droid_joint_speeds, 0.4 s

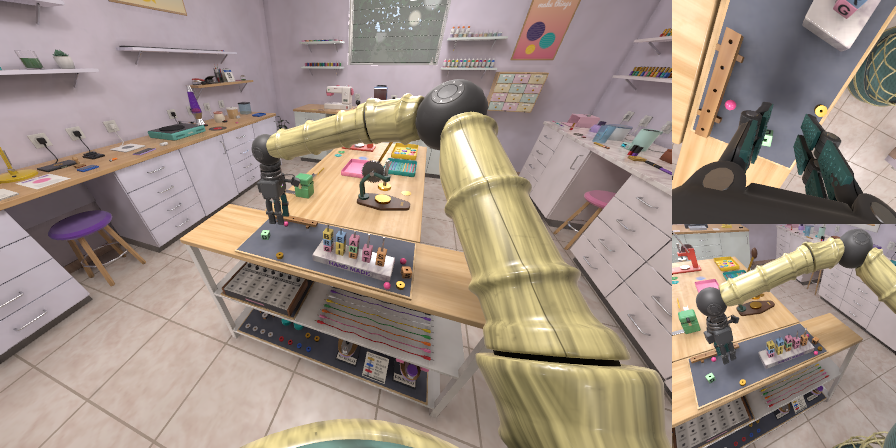R joints 120 13 56 81 -55 -73 -15, 823 41 137, -1 0 -100, -93 36 1, 40. Torso joints 494. Base. Head -12 36. Camera 136 -19 578, 79 -17 -59, -21 -98 0

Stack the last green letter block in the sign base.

[-0.26, -0.30, 0.06, -0.47, -0.03, -0.05, -0.21, 0.64, 0.001, 0.000, 0.000, 0.000, 0.00, 0.00]
